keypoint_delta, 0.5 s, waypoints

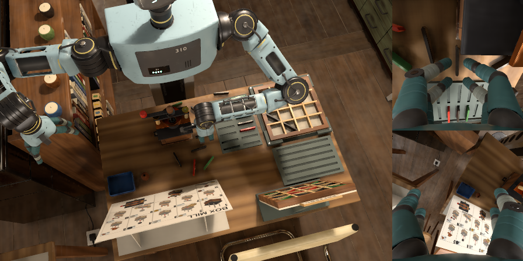R -441 880 306, 0 100 0, 73 0 68, 112, tips 19 -66 131, 19 66 131, -19 66 131, -19 -66 131. L 6 1185 450, -1 100 9, -26 -9 96, 17, tips 18 16 131, 19 -17 131, -19 -17 131, -19 17 131. Base. Camera 1232, -2 93 36, 100 2 0

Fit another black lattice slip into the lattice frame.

R501500500r500500500 L498535504498500501499501492t500501500i500500500r500499500 B500500500
